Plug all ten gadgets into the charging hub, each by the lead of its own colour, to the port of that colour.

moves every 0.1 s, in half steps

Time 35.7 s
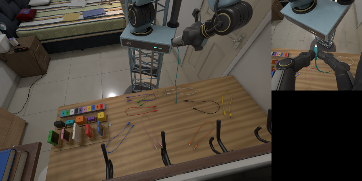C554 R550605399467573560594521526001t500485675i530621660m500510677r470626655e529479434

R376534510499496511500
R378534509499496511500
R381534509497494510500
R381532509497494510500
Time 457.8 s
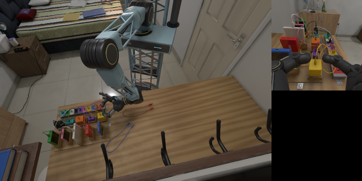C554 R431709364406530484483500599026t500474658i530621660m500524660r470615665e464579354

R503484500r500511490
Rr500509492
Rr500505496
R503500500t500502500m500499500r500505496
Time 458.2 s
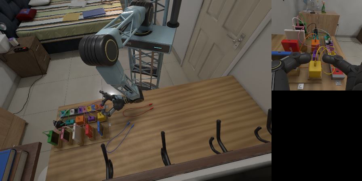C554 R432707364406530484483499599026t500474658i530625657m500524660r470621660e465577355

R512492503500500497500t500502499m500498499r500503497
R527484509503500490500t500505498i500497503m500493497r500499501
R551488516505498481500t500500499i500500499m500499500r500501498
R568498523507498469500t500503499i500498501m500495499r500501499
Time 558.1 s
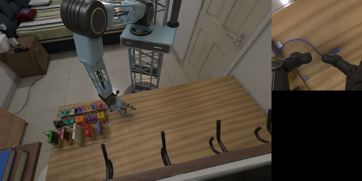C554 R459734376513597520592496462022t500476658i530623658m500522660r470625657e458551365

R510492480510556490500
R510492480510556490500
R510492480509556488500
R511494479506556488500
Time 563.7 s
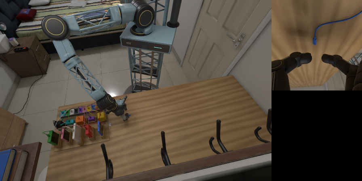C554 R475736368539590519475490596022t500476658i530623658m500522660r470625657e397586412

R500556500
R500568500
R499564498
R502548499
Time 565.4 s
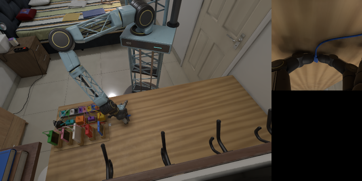C554 R475752368539590519475491596008t500481657i530623658m500513661r470625657e398600409

Rt500501499i500501499m500495497r500499501
Ri500499500r500496503
R501500502i500499501m500495496r500495504
R501492502t500501500i500499500r500495504
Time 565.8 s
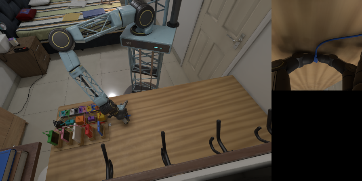C554 R475752368539590519475490596007t500481657i530620661m500512660r470621660e398600409

R500486500t500503500i500501499m500494497
R500484500r500497503
Rt500504499i500495504m500495498r500495504
Rt500505498i500493506m500494498r500493505
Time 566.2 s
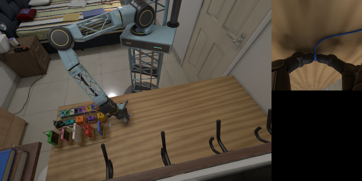C554 R475750368539590519475490596005t500481658i530620661m500510659r470618663e398598409

Rt500506497i500493506m500493497r500495504
Rt500507497i500495504m500492497r500494504
R500496500t500507496i500499501m500491495r500494504
R500478500t500508496m500490495r500496503
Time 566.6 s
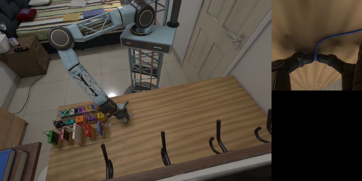C554 R475750368539590519475490596005t500482658i530613667m500510660r470610668e398598409

R499456498i500500499m500489494r500495503
R492430496497500510500t500509495i500498501m500488493r500496502
R485412491495498519500e521388481
R485402487490494530500t500510495i500493505m500486493r500496502e526378485
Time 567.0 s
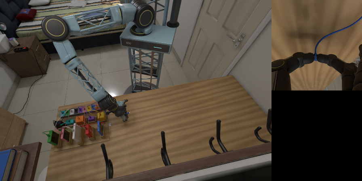C554 R473736367532593517475491596005t500482658i530612667m500510660r470605671e400581408

R483402488488494537500t500510494m500486492e530388490
R480406487486496541500i500495503m500485492r500499501e536396487
R481414485486496544500t500511493i500500499m500484490r500501499e550398474
R479418486485494547500r500503499e569394462
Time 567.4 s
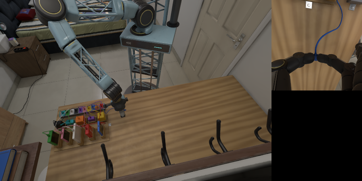C554 R468716364503600508474493596005t500482658i530606671m500510661r470603672e408557405

R478418484485494549500t500512493i500500499m500483490r500503498e580402456
R473418481482496552500t500512492m500482489e580418456
R468424474482496552500t500513492
R473446478487498538500m500481488
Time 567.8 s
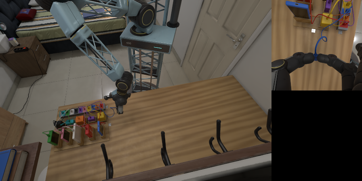C554 R461698360467594494472497596005t500482658i530606670m500510661r470606670e424539397

R487476487495500519500
Rt500514491i500499501m500480487r500499501
Ri500498502m500479486r500498501
Rt500513491i500495503m500481488r500494503
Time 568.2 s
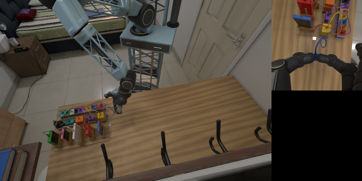C554 R459695358459591491472497596005t500482659i530606670m500510661r470606671e428537394

Rt500511493i500492504m500484491r500493504
Ri500492504r500492504
R492494496498500507500i500494503
R471476479490498526500i500496502r500496502
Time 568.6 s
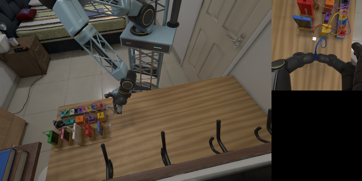C554 R458694357458590491472497596004t500482659i530598675m500510661r470597675e428537394

R449464461483498543500
R438474447481498550500t500513492m500482489r500498501e549524439
R431492440482498552500t500515490m500479486e542552430
R425510436481498550500t500517489m500476484
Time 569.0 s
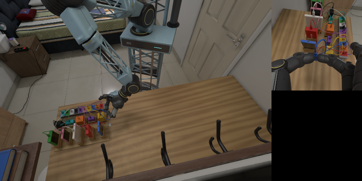C554 R445689347431570479471500596004t500482659i530596676m500510661r470595676e438541383

R427524438481500547500t500518487m500473481
R434534445485500539500t500519486m500472480
R449538456489500529500t500521486m500470479r500501500
R472538476493500518500t500521485i500501500r500501499
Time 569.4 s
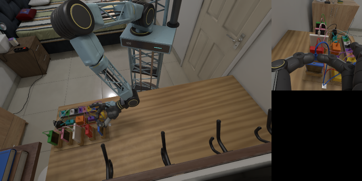C554 R431695334415546473470502595004t500483659i530595676m500510661r470595676e443558370

R488534491m500469478
Rt500521484m500469477
R498506501t500518487i500497501m500474481r500498501
Rt500515490i500494502m500478486r500494503
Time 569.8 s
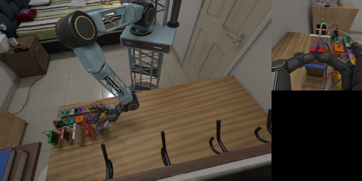C554 R429699333414542472470502595004t500483659i530596676m500510662r470595675e444564368

Rt500512492m500483490
Ri500498501r500498501
R502506499499500498500i500501500r500502499
R504520499498502494500
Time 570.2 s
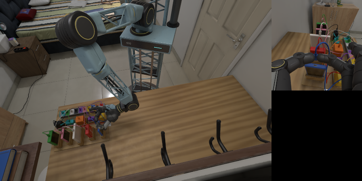C554 R429700333414543472470503595004t500483659i530592677m500510662r470591678e444564368

R507530499498504491500
R504528499499502493500i500501499r500502499
R502520499
R500512500
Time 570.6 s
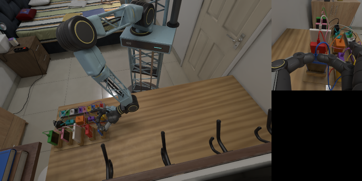C554 R430706333416546473472505596004t500483659i530593677m500510662r470594676e443568367

R500508500
R500506500
R501506502t500513491i500501500m500482489
Rt500515490m500479487
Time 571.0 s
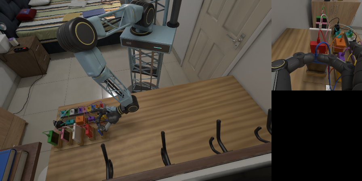C554 R430706333415546473472505596004t500483659i530594676m500510662r470594676e443569367

R500506500t500517488m500476484
Rt500519487m500473481
Rt500521485m500470478
R500504500t500522483m500468475
R500500500
R500498500
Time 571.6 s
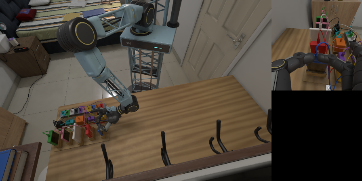C554 R430706333416546473472505596004t500483659i530595676m500510662r470594676e443569367

R498498501t500522484m500469476
Rt500519486i500497501m500473481r500497501
R499500498t500516489i500493503m500478486r500493503
R499504498t500513491m500483490r500494502
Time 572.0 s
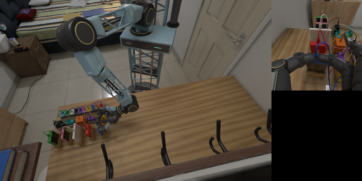C554 R430706333416546473472505596004t500483659i530592677m500510662r470592677e443568367

R500506500i500498501r500499501
R501508502i500503499r500503499
Rt500515490m500479487r500505498
Rt500517488i500504498m500476484
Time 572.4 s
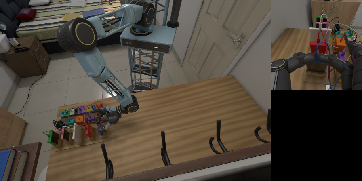C554 R430707333416546473472505596004t500483658i530592678m500511662r470592677e443569367

Rt500518488m500472480
Rt500519487i500502499m500469476
Rt500520486m500466472r500501500
Rm500465470
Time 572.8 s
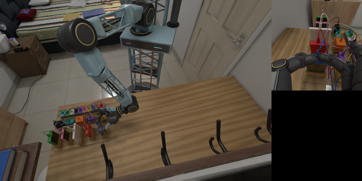C554 R430707333416546473472505596000t500492651i530594676m500509664r470594676e443569367

Rt500511498i500499501m500469474r500499501
Rt500507501i500495502m500474480r500495502
Rt500501506i500494502m500480485r500494502
Rt500501505i500498501m500478482r500498501
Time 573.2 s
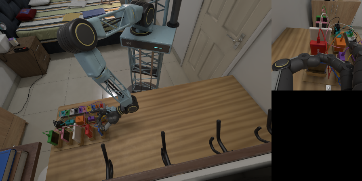C554 R430707333416546473472505596000t500496648i530591678m500509664r470591678e443570367

Rt500504504i500502499m500475479r500502499
Rt500505503i500504499m500473477
Rt500506502i500503499m500470474r500503499
Rt500507501i500502499m500469472r500502499
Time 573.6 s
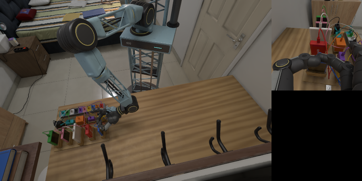C554 R430707333416546473472505596000t500497647i530593677m500509664r470592677e443569367

Rt500503503i500494502m500474477r500494502
Rt500500506i500491503m500479483r500491503
Rt500496507i500491503m500485488r500491503
Rt500494508i500491503m500490491r500491503
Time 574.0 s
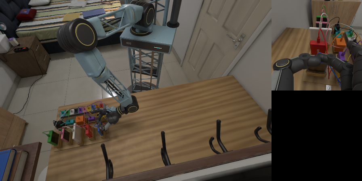C554 R430707333416546473472505596000t500497648i530586679m500509664r470586679e443569367

Rt500491509i500496501m500495494r500497501
R500498500t500492508i500506498r500506498
R500488500t500490508i500516494m500498495r500515494
R500476500t500487506i500525489m500505496r500525489
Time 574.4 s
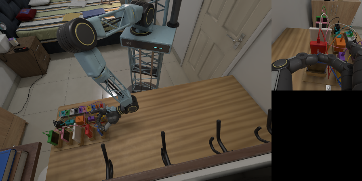C554 R430706333416546473472505596000t500489654i530589679m500509662r470588679e443569367

R500462500t500486503i500528485m500513498r500532482
R500450500i500518490m500513500r500522487e495458516
R500444500i500516489m500508500r500516489
R498446501t500497501i500512490m500503500r500510492
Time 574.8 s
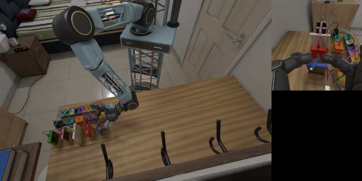C554 R430697333416546473472505596021t500477657i530616665m500521660r470618663e442559370

R498468501
R500490500
hold
hold
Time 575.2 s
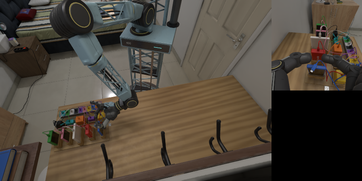C554 R430692333416547473472505596023t500476658i530624657m500522660r470624657e442555372

R503514498501516502500
R507528492504530499500
R511538489507536499500
R511536489507538499500
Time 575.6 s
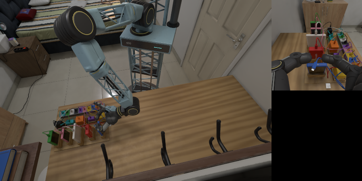C554 R431697332412547490489502599023t500476658i530625657m500522660r470625657e444563368

R511534491507538499500
R510534490506536498500
R508536491504534499500
R507534492506532501500
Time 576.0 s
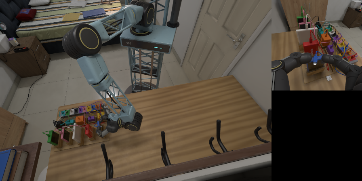C554 R433705331413547516517497599023t500476658i530625657m500522660r470625657e447575363

R498534497504520499500
R488534501e490538500
R484526505e491524502
R488516501e496512501
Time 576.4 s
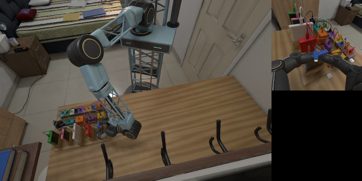C554 R432712331415547525526495596023t500476658i530625657m500522660r470625657e447584362

R497508500
R500504503500500500500
hold
hold
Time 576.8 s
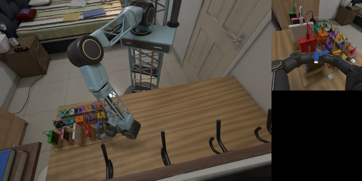C554 R431712331415546525526496596022t500476658i530625657m500522660r470625657e446584362

R501504502
Rt500503500m500498500
Rt500506500m500495500
hold
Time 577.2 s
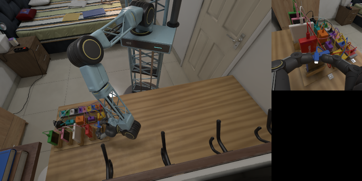C554 R431713331415547525526496597017t500479657i530625657m500519660r470625657e446584362

Rm500495500
Rt500503501m500495500
Rm500495500
Rt500503501m500498500
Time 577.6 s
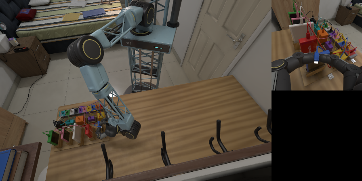C554 R431712331415547525526496597010t500482658i530625657m500515661r470625657e446584362

Rt500500499i500499501m500498498r500499501
Rt500502498i500495504m500494496r500494505
Rt500504497i500493506m500490494r500493506
Ri500492506m500491496r500493506
